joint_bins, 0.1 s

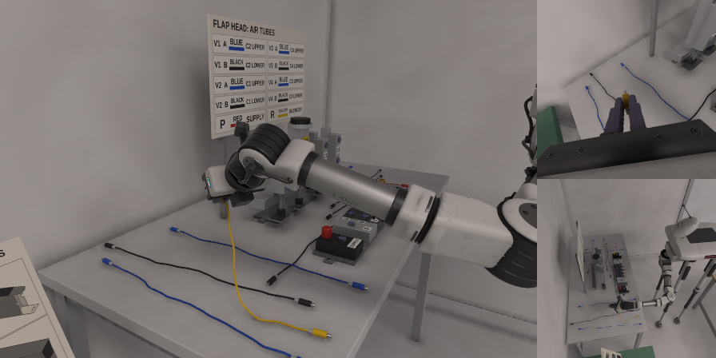R joints -85 75 71 83 75 62 39, 806 335 1052, 72 -39 -57, -48 -88 0, 11. Torso joints 687. Base. Camera 350 891 1300, 50 -82 -28, -85 -53 1

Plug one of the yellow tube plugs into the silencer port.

124 128 122 132 117 139 136 0 128 128 128 128
